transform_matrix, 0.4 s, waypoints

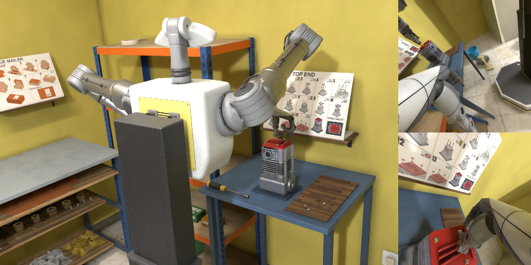R 614 -69 252, -4 -11 -99, 68 -73 5, 8, tips 17 34 122, 19 68 124, 7 48 77, -11 44 70. L 312 360 116, 0 0 -100, -30 95 0, 74, tips 9 10 133, 16 -112 134, 6 -47 81, -11 -43 72. Base. Camera -827 -788 817, 73 61 -31, 62 -78 -8
right matrix: 0.735 0.677 -0.043 0.614 0.671 -0.734 -0.107 -0.069 -0.104 0.050 -0.993 0.252; gripper: 0.008; thumb: 0.017 0.034 0.122; index: 0.019 0.068 0.124; middle: 0.007 0.048 0.077; ring: -0.011 0.044 0.070
left matrix: -0.954 -0.301 0.000 0.312 -0.301 0.954 0.003 0.360 -0.001 0.003 -1.000 0.116; gripper: 0.074; thumb: 0.009 0.010 0.133; index: 0.016 -0.112 0.134; middle: 0.006 -0.047 0.081; ring: -0.011 -0.043 0.072
base: 0.000 0.000 0.000

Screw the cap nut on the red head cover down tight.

right matrix: 0.734 0.677 -0.043 0.606 0.671 -0.734 -0.107 -0.075 -0.104 0.050 -0.993 0.272; index: 0.018 0.068 0.124; middle: 0.007 0.048 0.079; ring: -0.011 0.043 0.071
left matrix: -0.954 -0.301 0.001 0.311 -0.301 0.954 0.004 0.360 -0.002 0.003 -1.000 0.116; index: 0.017 -0.113 0.134
